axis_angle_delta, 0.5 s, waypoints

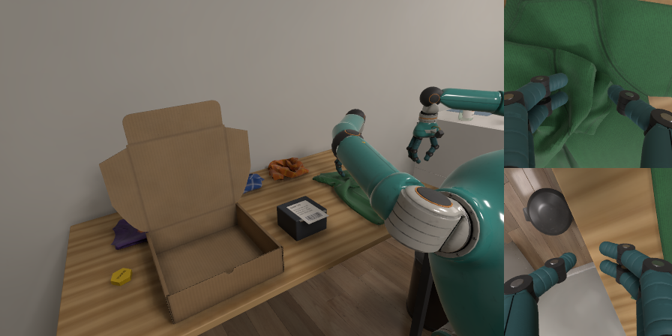R 434 -331 904, 0 0 -100, 36 93 0, 25, tips 0 -22 145, 12 20 147, -12 21 147. L 611 -135 844, 12 -6 -99, -44 -90 1, 44, tips 0 31 146, 12 -30 147, -12 -31 147. Base. Camera -165 726 1362, 82 -42 -39, -49 -87 -9

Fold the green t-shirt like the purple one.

right thumb: 0.0 0.0 0.1; index: 0.0 0.0 0.0; middle: 0.0 0.0 0.1
left position: 0.1 0.0 -2.0; rotation: -0.17 -0.98 -0.03 0.1; gripper: 4.4; thumb: 0.0 0.0 0.0; index: 0.0 -0.1 0.0; middle: 0.0 0.0 -0.1
base: 0.0 0.0 0.0
